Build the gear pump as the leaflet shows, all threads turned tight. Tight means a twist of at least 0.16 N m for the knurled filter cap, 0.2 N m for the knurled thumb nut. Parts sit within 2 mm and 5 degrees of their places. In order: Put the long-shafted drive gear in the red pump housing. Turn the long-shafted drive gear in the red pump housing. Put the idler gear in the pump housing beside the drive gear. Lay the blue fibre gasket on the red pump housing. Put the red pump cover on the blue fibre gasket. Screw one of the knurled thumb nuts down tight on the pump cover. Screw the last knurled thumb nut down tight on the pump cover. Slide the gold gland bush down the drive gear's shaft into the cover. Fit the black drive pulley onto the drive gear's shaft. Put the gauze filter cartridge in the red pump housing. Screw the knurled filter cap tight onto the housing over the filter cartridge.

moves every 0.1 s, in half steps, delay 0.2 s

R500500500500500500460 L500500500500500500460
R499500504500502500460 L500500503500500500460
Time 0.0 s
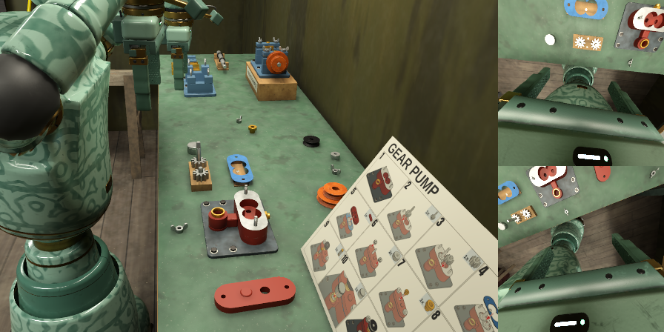C530 R463563423500600500506500400110e440542364 L466583501501600500505500400110e452526572

R499500510500504500460 L500500508500500500460
R502506530500514500462e516490515 L507506525500500500465
R508518556500528500500e535488530 L514514546
R511538582500540500500e562502545 L524524569
R515560599500548500500 L530532585
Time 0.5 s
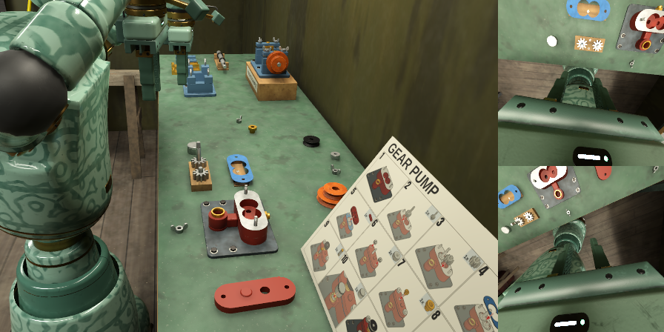C530 R464565429500600500495500400034e444541368 L468585506501600500505500400046e451528577

R513574606503554500500 L533534594
R512580610503556500500 L530534597
R511582609503556500500 L530534597
R514580608503554500500 L532534595
R514582608503556500500 L533534597501500501500
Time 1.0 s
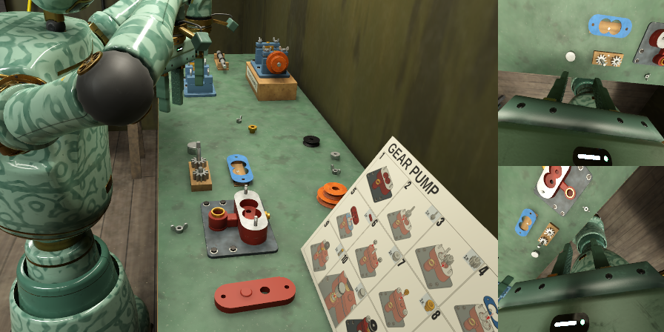C530 R468584456500600499449499414034e466547387 L476594530501600499505499400046e446541597

R514582608501556499500 L532532595
R514582608501556499500 L532534595
R514580608503554500500 L533534594
R513578603503552500500 L531532589
R513572594501550499500e516558591 L528528581
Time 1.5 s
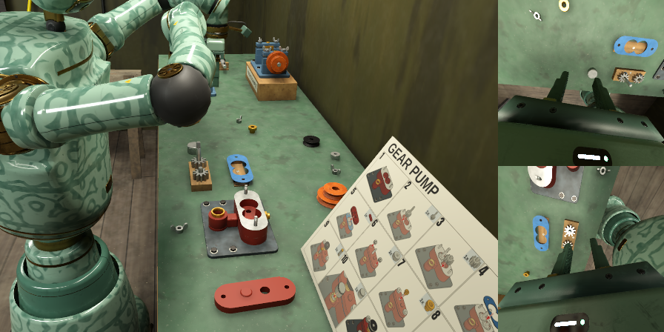C530 R472605485499600499414499449034e480560414 L485603555500600500505500400046e437554610

R511558579501540499500e508550576 L522522564
R508544559501530499500 L516516548
R507530537501520499500 L511508529
R505514518501510499500 L506502514
R502506507501504499500 L502500504
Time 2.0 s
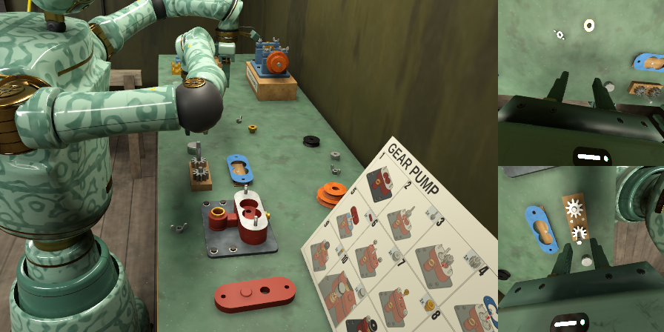C530 R475619503500600499402500480034e482571432 L491609571500600500506500400046e432561614

hold
hold
R499498499500500500500
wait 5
L497498500
hold
hold
R500500500
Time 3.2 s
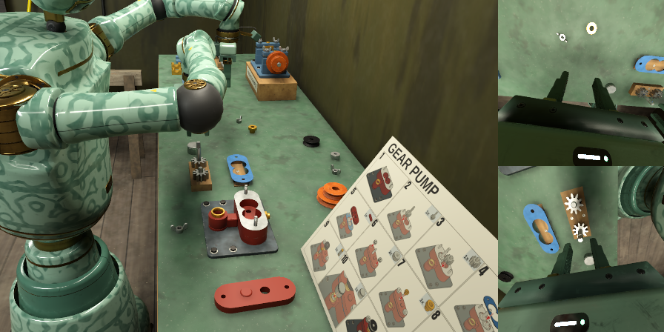C530 R475620504500600500402500482034e482571433 L491609572500600500506500400046e432561614

R500504500
R500512497
R500528497
R500540497
R499546499
R500544500
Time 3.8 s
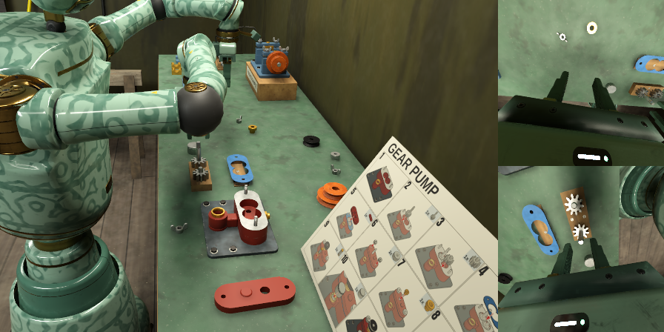C530 R475623504500600500402500482034e482573432 L491609572500600500506500400046e432561614

R500536500
R499526499
R497516500
hold
R500502500
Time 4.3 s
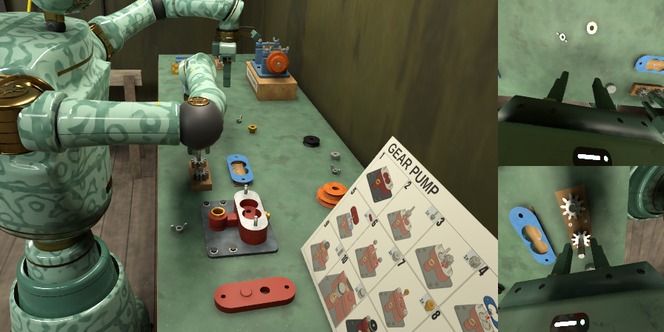C530 R476634504500600500402500482034e482580432 L491609572500600500506500400046e432561614

R500500500500500500466
hold
hold
hold
hold
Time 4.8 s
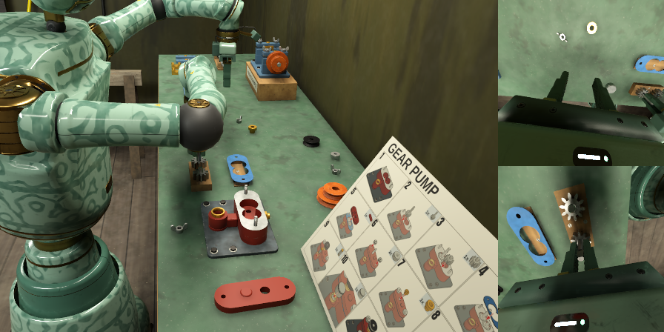C530 R476635504500600500402500482011e482580432 L491609572500600500506500400046e432561614

hold
hold
R499498499
hold
R499496499
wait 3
R497490500
R499478499
R500454497 L499498499
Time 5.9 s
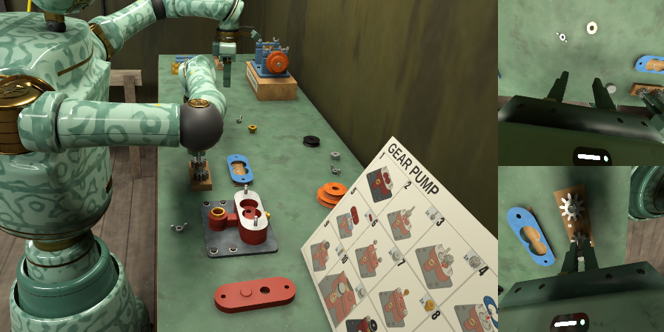C530 R475634504500600500402500482012e482580432 L491609572500600500506500400046e432561614

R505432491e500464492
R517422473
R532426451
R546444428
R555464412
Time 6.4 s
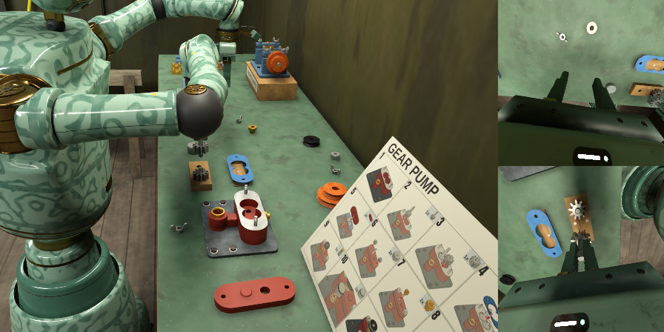C530 R479618498500600500402500482012e482570426 L491609572500600500506500400046e432561614

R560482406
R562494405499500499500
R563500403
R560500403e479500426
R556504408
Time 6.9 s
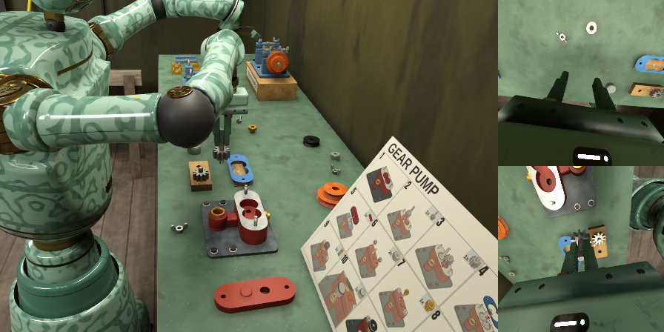C530 R495613474500600500402500482012e479565404 L491609572500600500506500400046e432561614

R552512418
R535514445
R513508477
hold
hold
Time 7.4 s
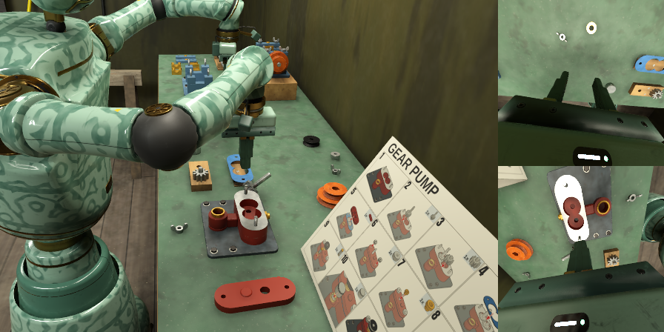C530 R505615457500600501402500482000e475566392 L491609572500600500506500400046e432561614

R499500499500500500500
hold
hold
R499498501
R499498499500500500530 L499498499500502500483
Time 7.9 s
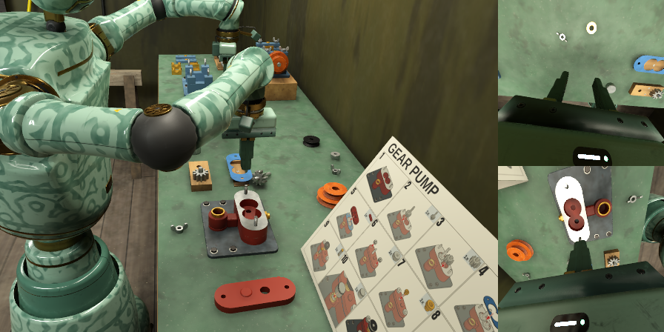C530 R505615457500600501402500482000e475567392 L491609572500600500506500400046e432561614

R497498492 L503498494500504497500
R494498478 L508500486500512494500
R487498450 L517506467500530492500
R480498424 L527514448500546486500
R475500403 L536524432497558480500
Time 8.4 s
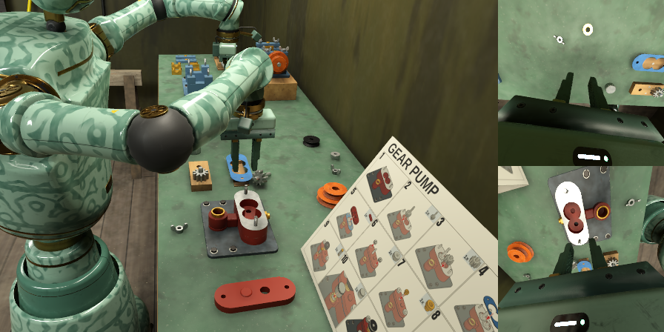C530 R504615452500600501402500482030e472566387 L493609569503600500495500400029e434561613

R474500391 L540532425492564479500
R474498388 L541536421489568479500
R472498389497500500500 L541536418488568481500
R472498389 L538536418487568482500
R472498389 L537536420484568482500
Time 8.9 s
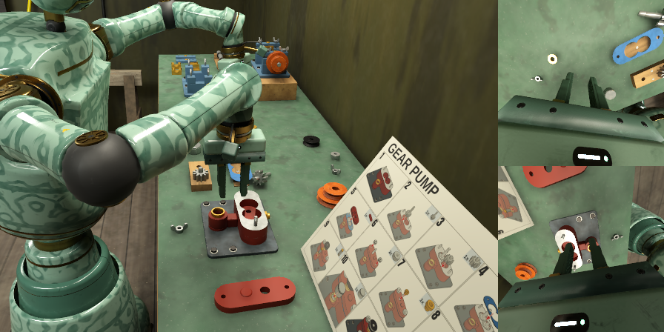C530 R497615424500600501402500482030e455567366 L504617549517598487441500419029e444569609

R474498393 L535536418481568485500
R477498405497500500500 L535536418478568488500
R482498423 L535536418478568491500
R487500447 L534536420477566492500
R493500469 L531536420477566495500
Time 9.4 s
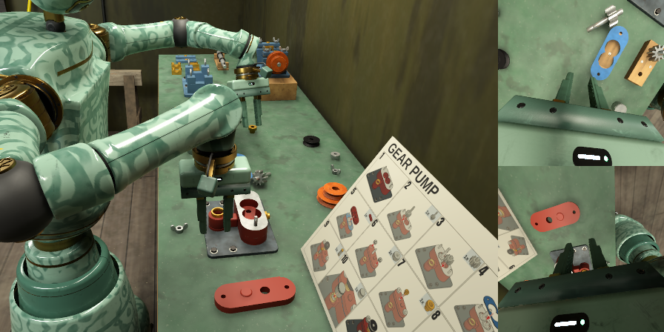C530 R491615399500600501402501482030e435570353 L513627527512592462405499469029e455581600

R497498486 L530536421477566498500
L526532426477564501500
L523528434480556501500
L518522448485544502500
L512516464490532502500
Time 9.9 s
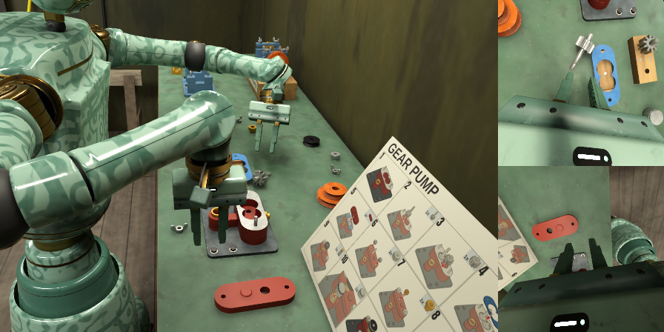C530 R490615394500600500402500482030e433570352 L521636507484582445404499527029e468593578

L506508479494518500500
L503502491497508500500
hold
hold
L500500500
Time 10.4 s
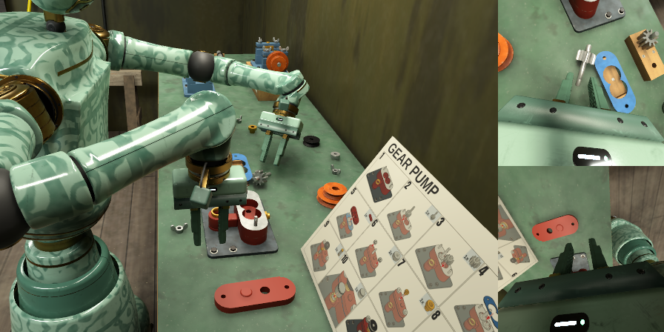C530 R490615394500600500402500482030e433570352 L522639502474579444410500543029e472594566

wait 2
L499502499500502500500
L497506497500504500500
L495516490497508500500
L493524488497512500500
L492528485499508501500
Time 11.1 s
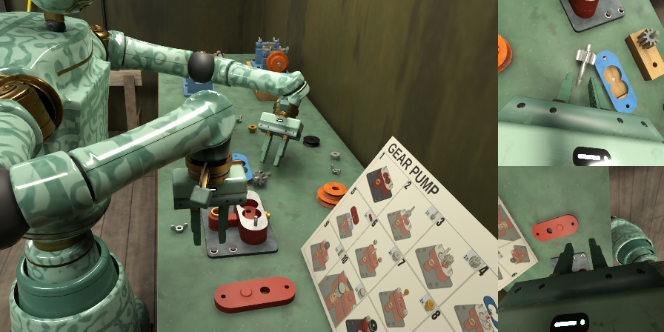C530 R490615394500600500402500482030e433570352 L522640501473579445410500544029e472595565

L491526483500504500500
L490522485
L491518489
L496510493
L497504494
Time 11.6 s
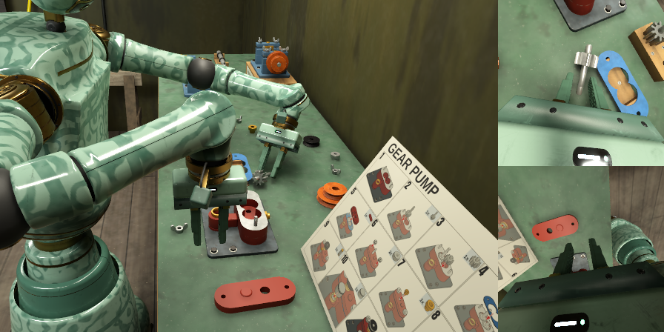C530 R490615394500600500402500482030e433570352 L520646498469578445413500549029e472598561

L498504496500500500471
hold
hold
hold
R500500500
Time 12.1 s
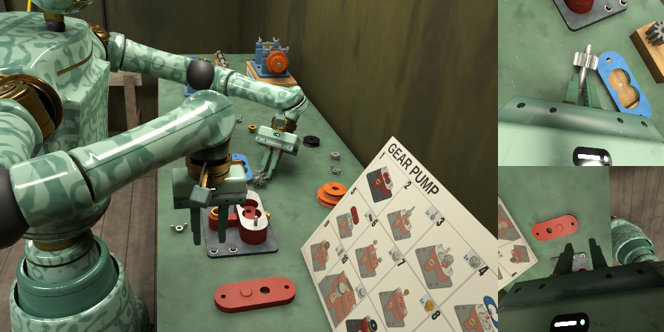C530 R490615394500600500402500482030e433570352 L520647497469578446413500549011e472599560

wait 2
L497496497
L497484497e503486508
L498454496501502499500
L497428494507506496500
L493414488517512491500
L489412479525516485500
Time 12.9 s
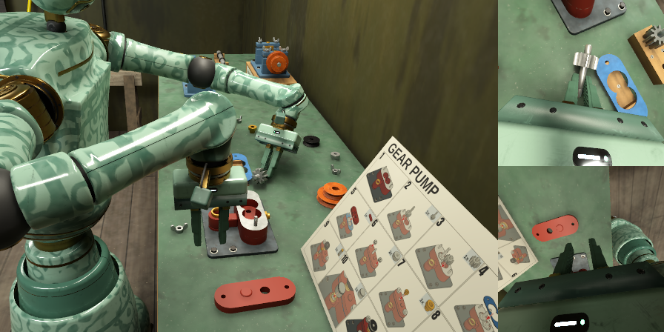C530 R490615394500600500402500482030e433570352 L519641496469579447413500550011e473594562

L489412473529520481500
L488416472532522478500
L488432472532522475500
L489450471530522474500
L491474472529524472500
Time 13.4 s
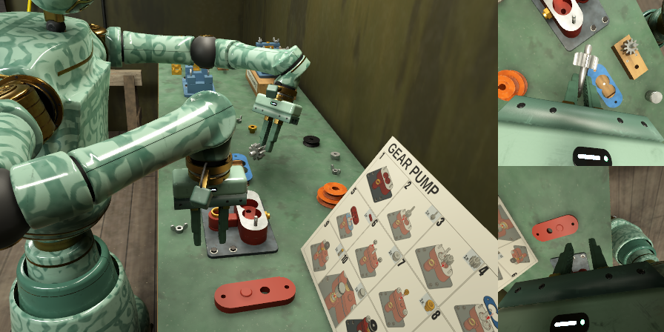C530 R490615394500600500402500482030e433570352 L517620490478594473423500564011e477575554

L491488472527524471500
L492496471526524469500
L492498471526522469500
L493498469523522470500e496476463
L493496469522522468500
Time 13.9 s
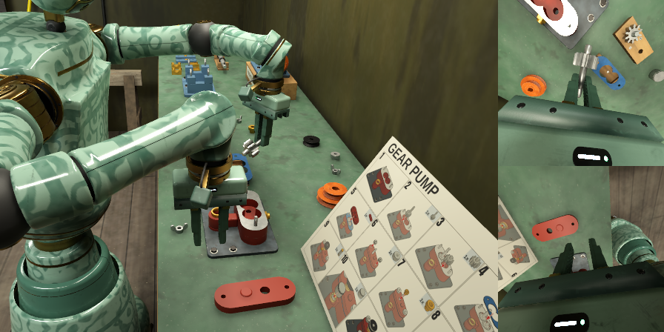C530 R490615394500600500402500482030e433570352 L515615483502600501438500579011e476567543

L492494468521524465500
L493494466520524464500
L495494465517522464500
L495494465514522464500
L493494463516524463500
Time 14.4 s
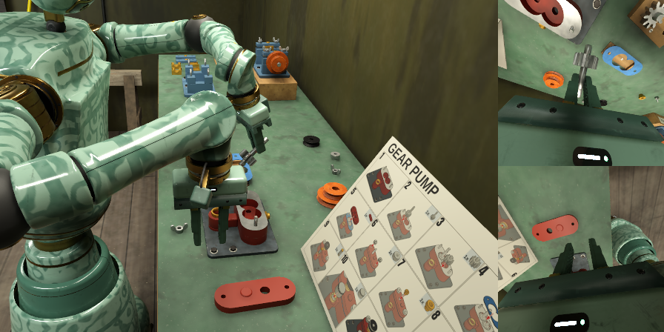C530 R490615394500600500402500482030e433570352 L513614474535592517456500590011e475563534

L493492463514524461500
L492492462511522461500
L492492462510522463500
L492490462509522462500
L492492462507522460500
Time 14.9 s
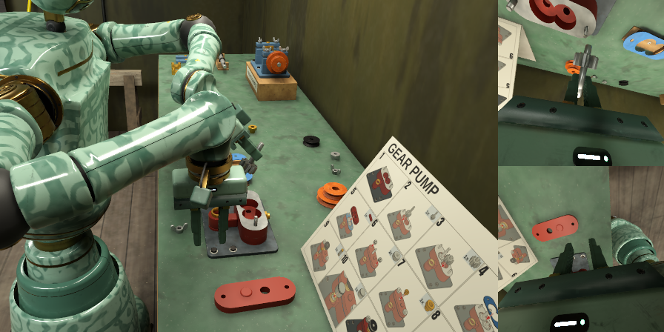C530 R490615394500600500402500482030e433570352 L512613464568572517476500597011e473562526

L492500462506522462500
L490512466503520467500
L492524473502516474500
L494530480502512480500e501540487
L495524487501506487500e503544491
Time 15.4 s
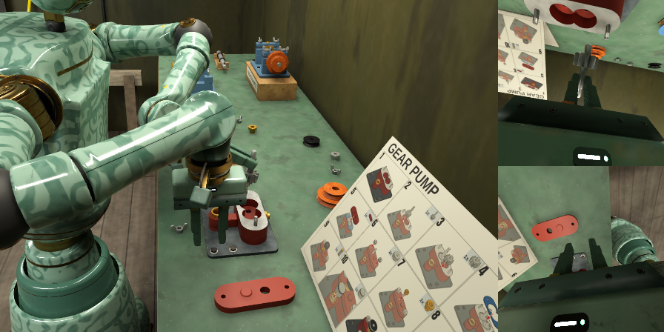C530 R490615394500600500402500482030e433570352 L510614454590544505495500600011e471565518

L497512494500502494500e503532500
L497504500e503516503
L499500501
hold
hold
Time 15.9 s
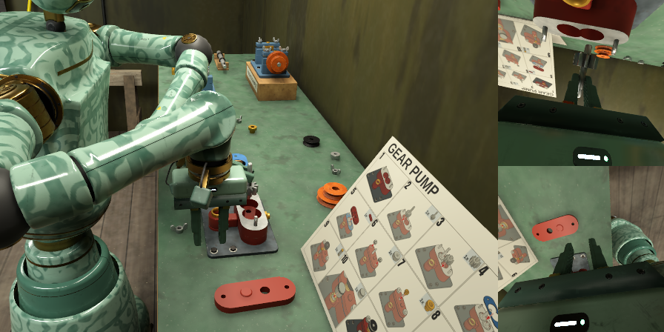C530 R490615394500600500402500482030e433570352 L509618452593537501499500600011e472572518

hold
L499498501
hold
L499498501
L497498503
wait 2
L500498500
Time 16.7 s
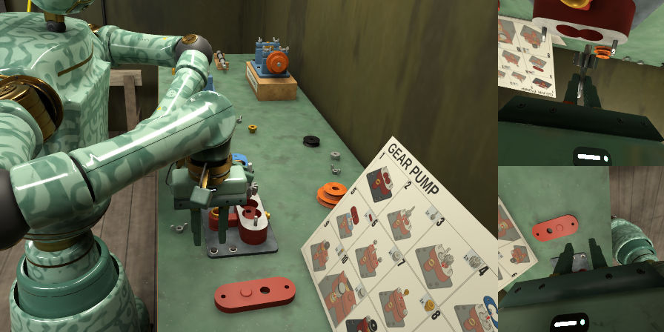C530 R490615394500600500402500482030e433570352 L509618452593537501499500600011e472572518

hold
L500498500
L501500499
L504502498
Le502510504
L500500500e503520506
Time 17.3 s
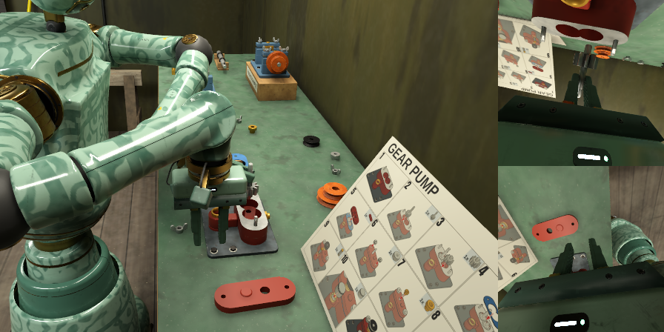C530 R490615394500600500402500482030e433570352 L510619452593537501499500600011e472572518

L500500500e503522506
L500502500e502518504
L500504500
L497510500
L497516500
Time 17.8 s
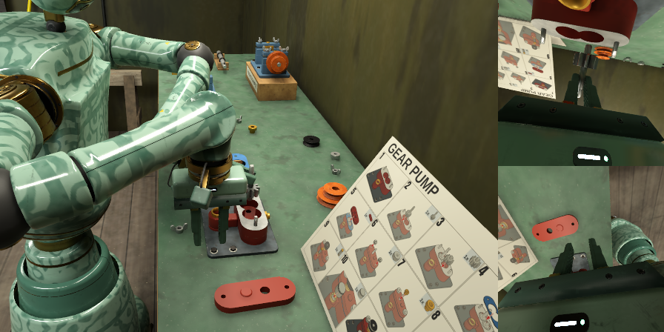C530 R490615394500600500402500482030e433570352 L510619452593537501499500600011e472576519

L499518501
L499520501
L497520500
L497520500e499522499
L499520499e500530503
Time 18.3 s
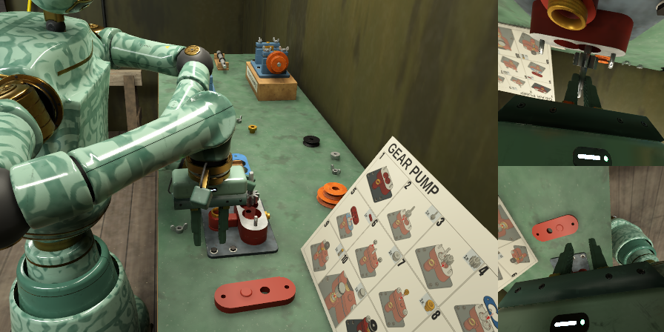C530 R490615394500600500402500482030e433570352 L510625452593537501499500600011e472580518

L500522500e499532504
L499520501e499524501
L499518501
L500514500
L500508500e499516504
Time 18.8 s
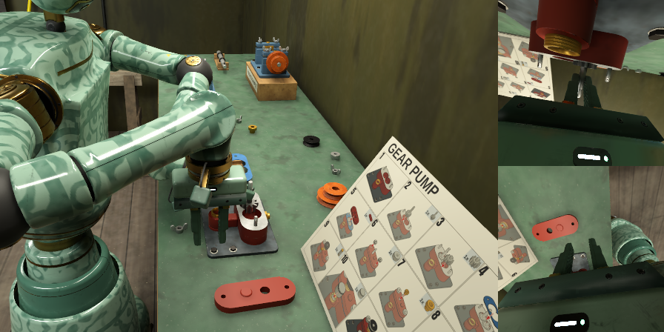C530 R490615394500600500402500482030e433570352 L510630452593537501499500600011e472585519

Le499518504
hold
hold
L500506500500500503513
hold
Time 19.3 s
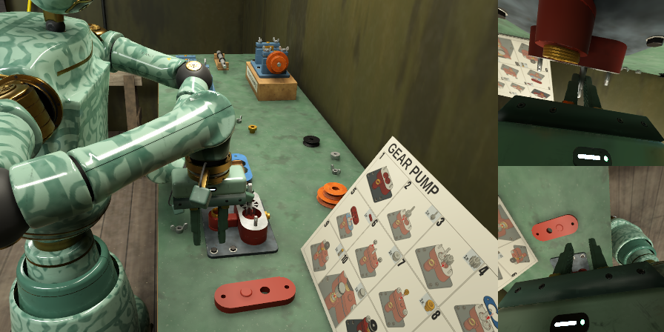C530 R490615394500600500402500482030e433570352 L510631452593536501498500600011e471589519

hold
hold
hold
hold
hold
